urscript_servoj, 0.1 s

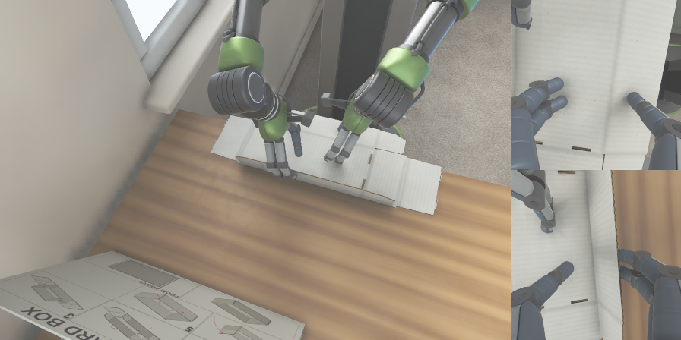R joints -13 11 62 24 -99 2, 470 -43 57, 18 37 -91, 98 -2 19, 52, tips 0 -36 145, 12 33 146, -12 32 146. L joints -20 2 66 25 -99 11, 363 32 18, 7 -30 -95, -100 -1 -7, 76, tips 0 48 146, 12 -47 147, -12 -43 144. Torso joints 826. Base. Camera 871 96 704, -47 -27 -84, -36 93 -10
servoj([-0.2225, 0.1994, 1.0820, 0.4102, -1.7325, 0.0415]) # right
rq_move(150) # right
set_thumb([0.000, -0.036, 0.145]) # right
set_index([0.012, 0.033, 0.146]) # right
set_middle([-0.012, 0.032, 0.146]) # right
servoj([-0.3440, 0.0409, 1.1576, 0.4439, -1.7275, 0.1856]) # left
rq_move(102) # left
set_thumb([0.000, 0.048, 0.146]) # left
set_index([0.012, -0.047, 0.147]) # left
set_middle([-0.012, -0.043, 0.144]) # left
set_torso([0.826])
set_base([0.000, 0.000, 0.0000])

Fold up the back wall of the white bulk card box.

servoj([-0.2371, 0.0960, 1.3320, 0.4003, -1.7873, 0.0867]) # right
rq_move(144) # right
set_thumb([0.000, -0.037, 0.145]) # right
set_index([0.012, 0.034, 0.146]) # right
set_middle([-0.012, 0.036, 0.147]) # right
servoj([-0.3383, 0.0553, 1.1300, 0.4545, -1.7442, 0.1784]) # left
rq_move(97) # left
set_thumb([0.000, 0.047, 0.145]) # left
set_middle([-0.012, -0.047, 0.146]) # left
set_torso([0.825])
set_base([0.000, 0.000, 0.0002])
